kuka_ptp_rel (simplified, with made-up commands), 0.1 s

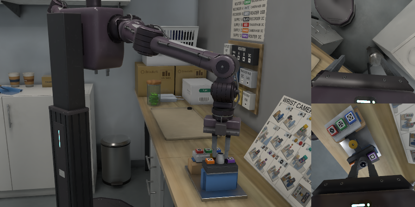R joints 100 126 -111 51 -76 4 171, -33 -754 883, 0 0 -100, 42 -91 0, 26. L joints -30 116 12 108 -63 15 121, 410 421 976, 0 0 -100, 0 100 0, 110. Torso joints 769. Base. Camera -873 -1238 1284, 72 66 -24, 68 -74 0

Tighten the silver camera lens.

R: PTP_REL {A1 0.01, A2 -0.05, A3 -0.04, A4 -0.07, A5 0.00, A6 0.03, A7 -0.01}
R: GRIP(36.1)
